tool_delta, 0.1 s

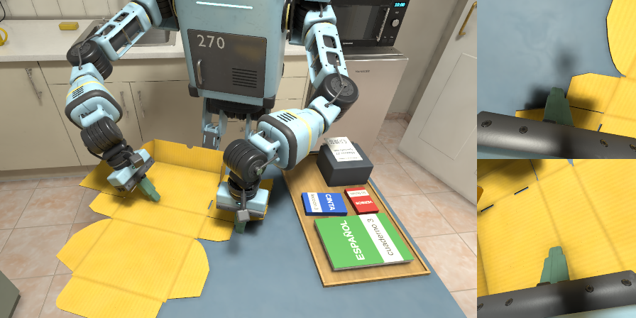R -211 594 542, 49 86 -14, -40 8 -91, 0. L 21 597 448, -2 100 -6, -97 0 24, 0. Base. Camera 612, 2 64 77, 100 -3 0

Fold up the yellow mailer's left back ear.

R495500507500499500500 L501508506500500500500 B500500500
